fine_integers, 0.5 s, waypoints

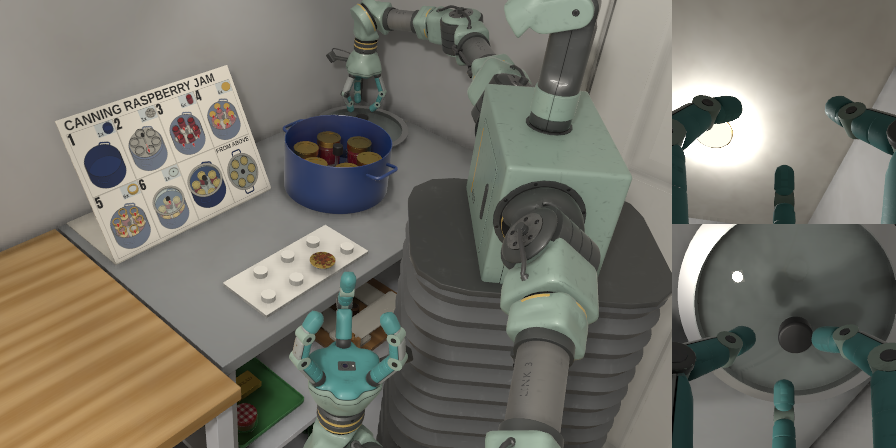R 305 -757 86, 0 1 -100, -72 -70 0, 50, tips 0 -33 147, 28 17 147, -29 17 147. L 301 390 395, 0 0 100, 11 -99 0, 72, tips 0 43 147, 38 -22 147, -39 -22 147. Base. Camera 311 970 926, 2 -81 -58, -100 -6 6
30482,-75707,8571,-28895,12192,5,4993,0,-3316,14708,2824,1654,14700,-2855,1657,14696,30058,38954,39487,41,1,-30339,7162,0,4344,14660,3758,-2227,14694,-3853,-2188,14666,0,0,0

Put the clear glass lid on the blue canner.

29683,-76799,6891,-28810,12569,82,5051,0,-3342,14714,2849,1678,14708,-2878,1681,14704,30073,38966,39476,44,-7,-30339,7186,0,4288,14658,3756,-2216,14700,-3791,-2232,14664,6,-8,5
